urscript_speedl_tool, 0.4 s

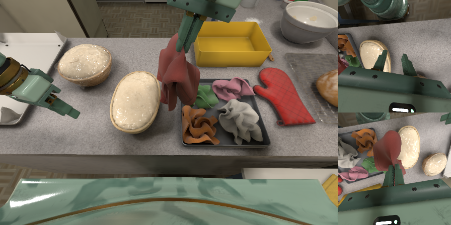R 29 194 277, -27 96 -1, -96 -27 -3, 4. L -269 328 190, 26 97 0, -92 25 32, 40. Base. Head 0 60. Camera 499, 0 87 50, 100 0 0

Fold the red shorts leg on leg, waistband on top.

speedl(in_tool([0.000, 0.000, 0.000, 0.00, 0.00, 0.00]), a=5) # right
rq_move(253) # right
speedl(in_tool([0.000, 0.000, 0.000, 0.00, 0.00, 0.00]), a=5) # left
rq_move(163) # left
set_base([-0.010, 0.126, 0.000])
set_head([0.00, 0.00])
